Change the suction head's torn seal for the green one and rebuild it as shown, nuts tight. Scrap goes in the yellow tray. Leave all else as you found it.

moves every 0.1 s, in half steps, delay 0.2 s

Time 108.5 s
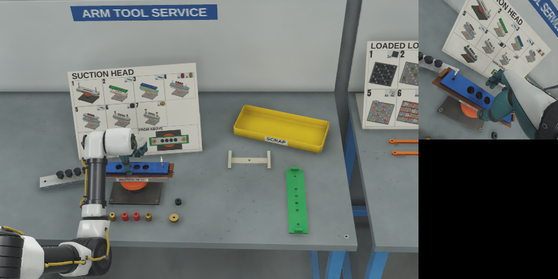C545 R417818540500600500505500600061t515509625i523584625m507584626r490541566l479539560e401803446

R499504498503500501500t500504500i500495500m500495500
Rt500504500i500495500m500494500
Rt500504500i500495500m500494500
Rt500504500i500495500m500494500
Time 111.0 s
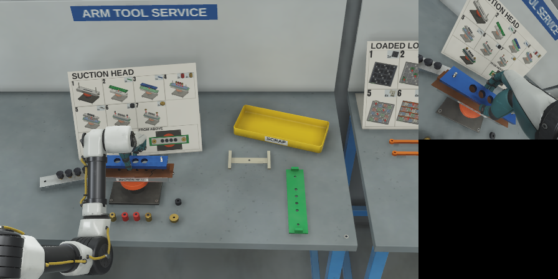C545 R417811540500600502505498600038t515520624i523573625m507573625r490542556l478542551e402802448

R513446508500502500500
R531450518500504500500
R558470529500510500500
R583492533500516500500
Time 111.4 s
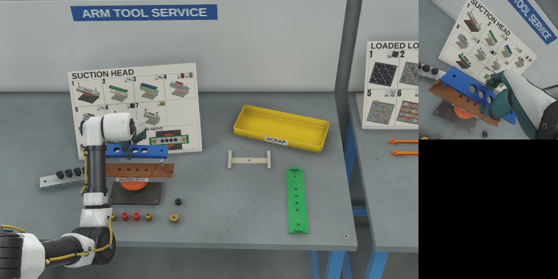C545 R421801542500600502506498600038t515520624i523573625m507573625r490542556l478542551e404796453

R597512529500520500500
R602524518502522499500
R598534506502522499500
R599540496501524497500
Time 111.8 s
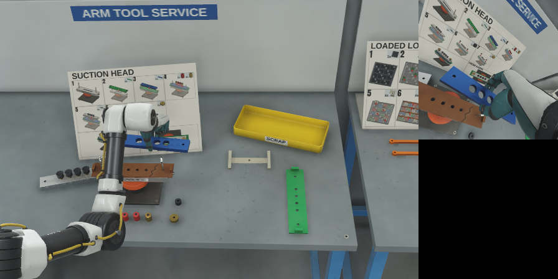C545 R440803549500600501519499598038t515520624i523573625m507573625r490542556l478542551e412789457

R595546487501526497500
R592552479502526499500
R586560471502524499500
R581566462501524497500
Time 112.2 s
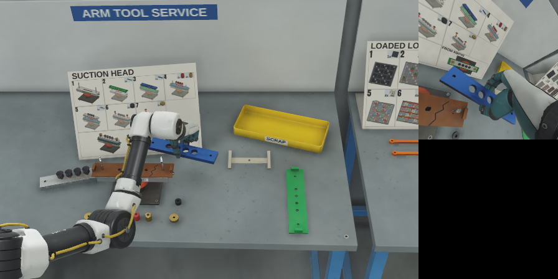C545 R461814547500600501536499593038t515520624i523573625m507573625r490542556l478542551e418786455

R570574460501522497500
R558578461502520499500
R539578469500514500500
R520568479499508498500
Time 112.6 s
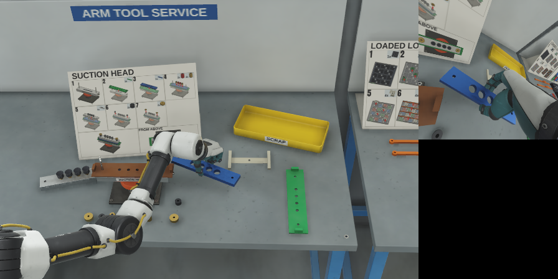C545 R476830540500600501550499586038t515520624i523573625m507573625r490542556l478542551e422787450

R505544489501504497500
R498520494
hold
hold
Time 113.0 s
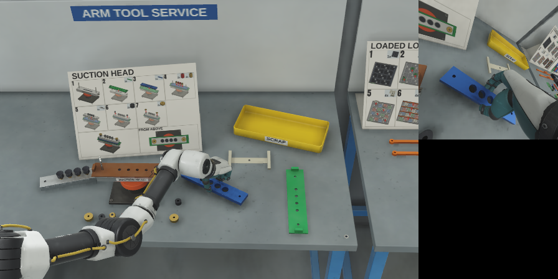C545 R480841538501600501554499584038t515520624i523573625m507573625r490542556l478542551e421788450

R496494498
hold
R496496498
R498502497
R498510497
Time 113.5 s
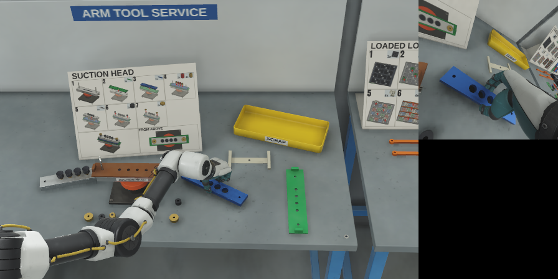C545 R479842538501600501554499584038t515520624i523573625m507573625r490542556l478542551e420788450

R496510498
R496506498
hold
hold
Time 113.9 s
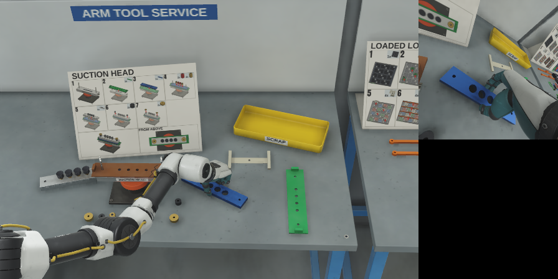C545 R479845538501600501554499584038t515519624i523573625m507573625r490542556l478542551e420788451

R498498497t502522495i499489498m499489497r500501500
Rt501508499i500496499m500496499
R498498497t500499500i500501500m500501500r500499500
Rt500497500i500503500m500503500r500499500
Rt500495500i500505500m500505500
R498494497t500484499i500518500m500517499r500500503l500500503
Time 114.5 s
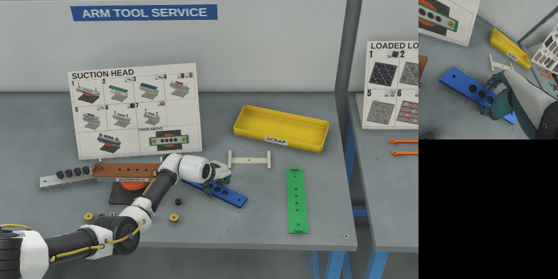C545 R479845538501600501554498584041t515517625i523574625m507574626r490542556l478541551e420787452

R498484497t500478499i500518500m500518500r500499504l500499503
R495468496t500482499i500513500r500499507l501498506
R479444497500496500500t500495500l500499504
R457424500500490500500t500502501r500500503l500500503
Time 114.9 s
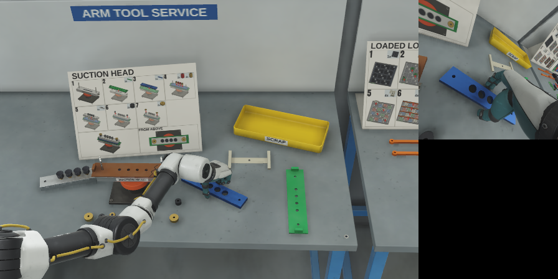C545 R480843538501600501554499584075t515501624i523591625m507590625r490541559l478541553e420788450

R431420501500482500500t500504501r500500502l500500502
R412426501498478501500r500500502
R401436504498474501500r500500502
R397444504498472501500r500500502l501500501
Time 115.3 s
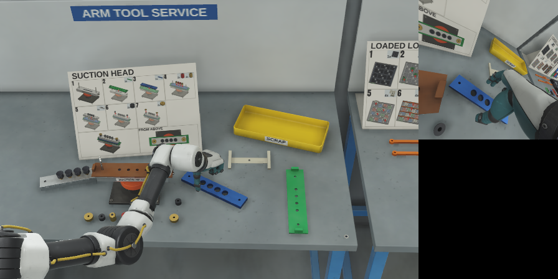C545 R469829538501600501546498589078t515500625i523593625m507593626r490540564l478540558e421792444

R391452503499470503500
R390458504499470503500
R387464504498472501500l500499501
R385470505498472501500
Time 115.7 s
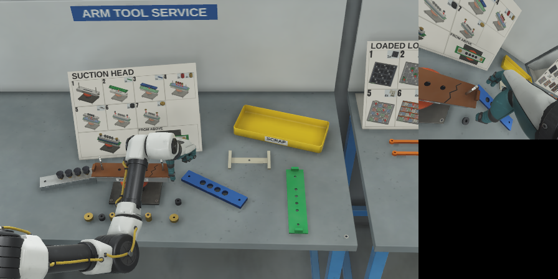C545 R448818539501600501527499596078t515500625i523593625m507593626r490540566l479540559e417797443

R392484505498476501500
R401500504498480501500
R429518502499488503500
R461530500501494502500
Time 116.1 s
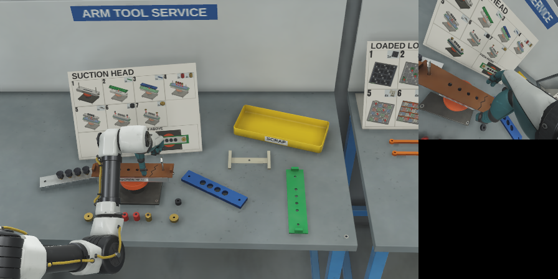C545 R424814540501600500509500600078t515500625i523593625m507593626r490540566l479539560e404801447

R484522498
hold
R499496498500500500500
hold
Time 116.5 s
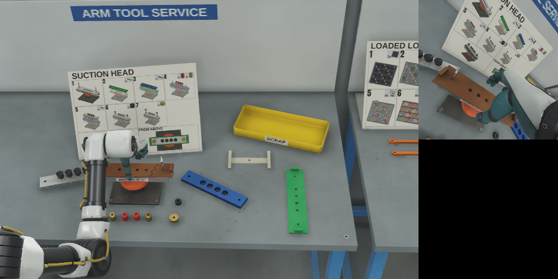C545 R417819540500600500505500600078t515500625i523593625m507593626r490540566l479539560e400804445

hold
hold
R497514499t500504500i500495500m500495500
R498530501502500499500
R499524498i500495500
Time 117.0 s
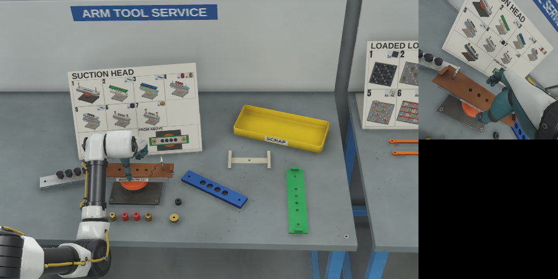C545 R417820540500600500505500600078t515500625i523593625m507593626r490540566l479539560e400804445

Rt500504500i500495500m500495500
Ri500495500m500495500
Rt500504500i500495500m500495500
Rt500504500i500495500m500495500
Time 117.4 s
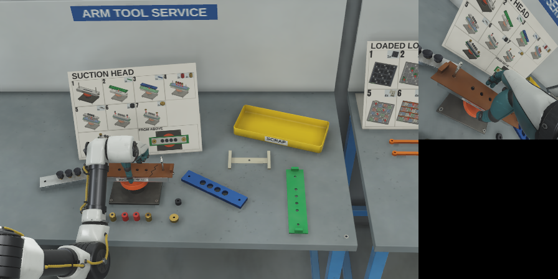C545 R417824540500600501505499600066t515505625i523586625m507587626r490540566l479539560e400805444

Ri500495500m500495500
Rt500504500i500495500m500495500
Rt500504500i500501500m500495500
Rt500504500i500501500m500500499
